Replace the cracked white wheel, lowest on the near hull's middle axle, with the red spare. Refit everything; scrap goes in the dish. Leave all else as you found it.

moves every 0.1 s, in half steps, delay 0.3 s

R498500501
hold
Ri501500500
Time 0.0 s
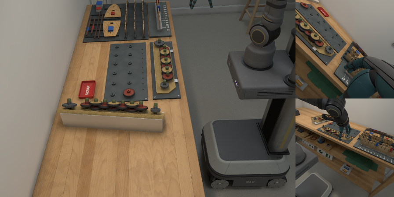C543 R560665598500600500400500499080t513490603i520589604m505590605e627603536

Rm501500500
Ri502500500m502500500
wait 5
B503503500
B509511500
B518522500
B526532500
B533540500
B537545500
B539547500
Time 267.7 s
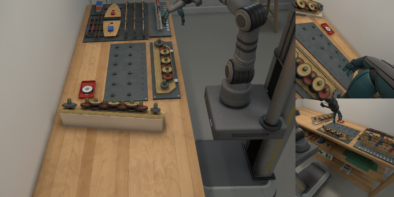C543 R523664554500600500400500497069t513498604i521580605m505580605e587625490

hold
hold
hold
hold
hold
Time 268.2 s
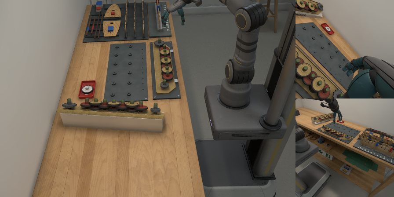C543 R523664554500600500400500497069t513498604i521580605m505580605e587625490

hold
hold
hold
hold
hold
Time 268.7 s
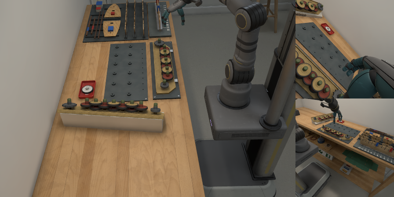C543 R523664554500600500400500497069t513498604i521580605m505580605e587625490

done
